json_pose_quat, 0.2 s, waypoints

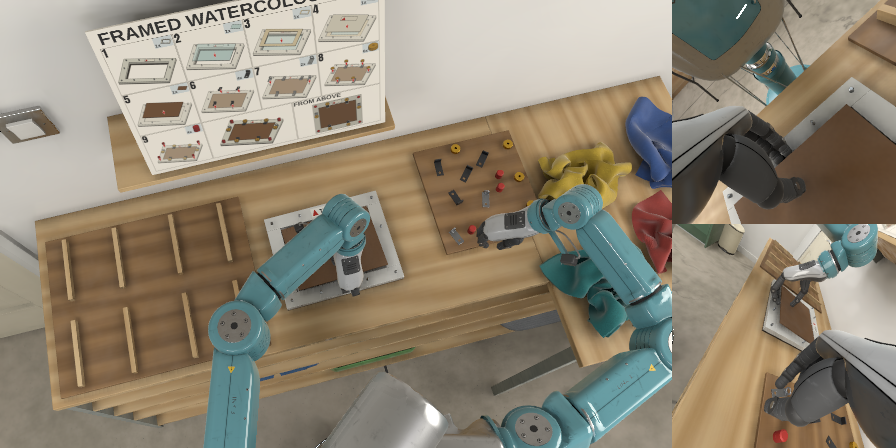R 478 -358 919, 0 0 -100, 35 94 0, 7, tips 15 31 125, 15 62 125, 6 44 74. L 520 -46 861, 34 1 -94, 94 3 34, 30, tips 15 -26 124, 19 -71 125, 4 -71 125. Base. Camera 146 62 2159, 35 -9 -93, -25 -97 0
{"right": {"position": [0.478, -0.358, 0.919], "rotation": [0.002, -0.179, -0.984, -0.002], "gripper": 0.007, "thumb": [0.015, 0.031, 0.125], "index": [0.015, 0.062, 0.125], "middle": [0.006, 0.044, 0.074]}, "left": {"position": [0.520, -0.046, 0.861], "rotation": [0.120, 0.684, 0.709, 0.124], "gripper": 0.030, "thumb": [0.015, -0.026, 0.124], "index": [0.019, -0.071, 0.125], "middle": [0.004, -0.071, 0.125]}, "base": [0.000, 0.000, 0.000]}

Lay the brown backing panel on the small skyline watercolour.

{"right": {"rotation": [0.002, -0.184, -0.983, -0.001], "thumb": [0.015, 0.030, 0.124], "index": [0.016, 0.063, 0.125], "middle": [0.006, 0.044, 0.075]}, "left": {"position": [0.520, -0.046, 0.860], "rotation": [0.094, 0.688, 0.712, 0.099], "gripper": 0.041, "thumb": [0.015, -0.020, 0.125], "index": [0.021, -0.074, 0.125], "middle": [0.004, -0.074, 0.125]}}
